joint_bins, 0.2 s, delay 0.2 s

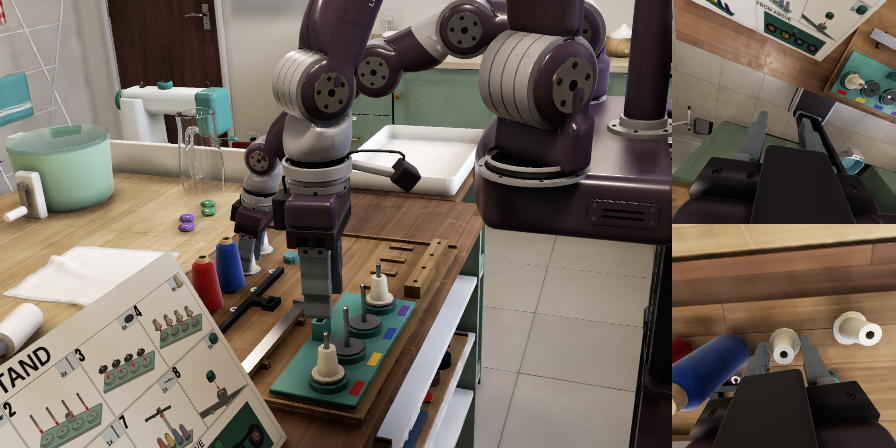R joints -7 87 15 32 -1 32 1, 636 -116 37, 24 2 -97, 12 -99 1, 46. L joints 51 0 42 111 1 27 -41, 245 411 282, 1 0 -100, 18 -98 0, 46. Torso joints 912. Base. Camera -40 1059 650, 35 -86 -38, -93 -36 -4

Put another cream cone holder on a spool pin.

128 128 128 128 128 128 128 17 128 128 128 128 128 128 128 124 128 128 128 128
